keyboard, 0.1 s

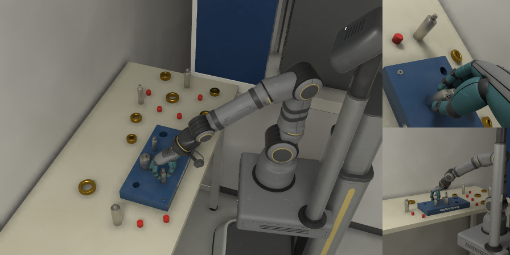R -62 1046 879, -4 100 2, -100 -4 -9, 16, tips 13 25 105, 20 53 105, 6 55 105. Base. Camera 1118, 2 69 72, 100 -2 0

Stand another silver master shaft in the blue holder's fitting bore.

> r15 s1 z11 thumb 0 -6 0 index 0 7 0 middle 0 6 0
